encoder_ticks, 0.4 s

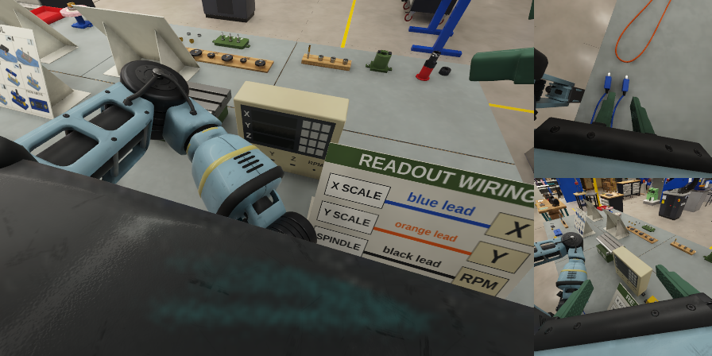R joints 80 48 -25 134 -91 78 17, 354 -125 492, 52 74 -44, 85 -50 16, 110. L joints 90 12 -115 130 -95 98 35, 190 133 75, -5 48 -88, 100 8 -1, 28. Torso joints 519. Base. Head 17 54. Camera 78 22 575, 57 18 -80, 30 -95 0
2961,2592,1758,3572,1011,2936,2243,110,3076,2188,741,3522,966,3161,2450,28,519,0,0,2048,2247,2657

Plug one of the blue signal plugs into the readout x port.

2960,2593,1759,3572,1012,2936,2243,110,3057,2251,695,3526,910,3132,2437,28,519,0,0,2048,2247,2657
